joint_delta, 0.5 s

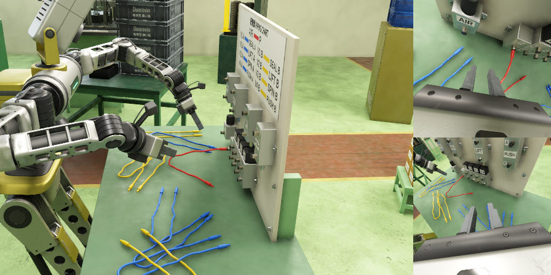R joints 92 106 -85 122 -51 46 -43, 392 -322 287, 59 62 -51, 72 -69 0, 26. L joints 96 60 -109 106 -108 49 57, 528 247 127, 49 -18 -86, 0 -98 20, 26. Torso joints 411. Base. Camera 383 -1331 758, 10 91 -39, 99 -9 3

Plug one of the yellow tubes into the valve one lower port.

R500500500500499500500500 L520664456473554483280500 B500500500
